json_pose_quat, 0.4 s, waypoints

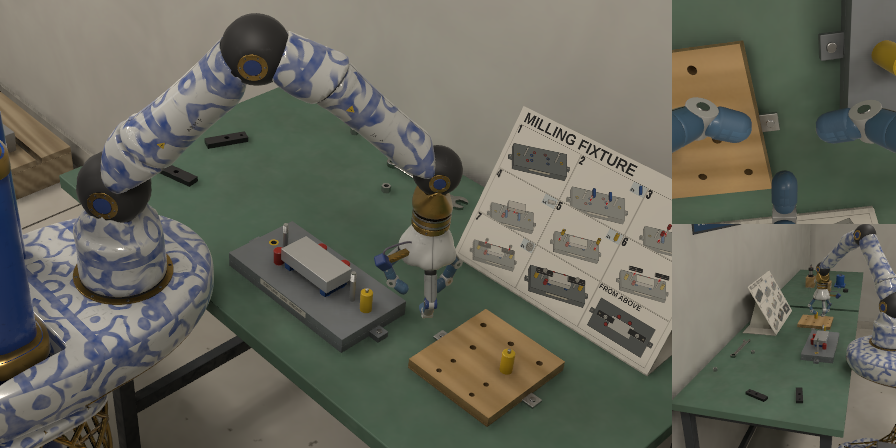R 400 -342 100, 0 2 -100, 60 80 2, 46, tips 0 -31 133, 26 15 133, -27 16 133. Base. Camera -596 -1168 1196, 56 58 -60, 74 -67 4
{"arm": {"position": [0.400, -0.342, 0.100], "rotation": [0.001, -0.316, -0.949, -0.010], "gripper": 0.046, "thumb": [0.000, -0.031, 0.133], "index": [0.026, 0.015, 0.133], "middle": [-0.027, 0.016, 0.133]}, "base": [0.000, 0.000, 0.000]}

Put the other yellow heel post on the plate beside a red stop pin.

{"arm": {"position": [0.433, -0.442, 0.098], "rotation": [0.002, -0.653, -0.758, -0.005], "gripper": 0.045}}
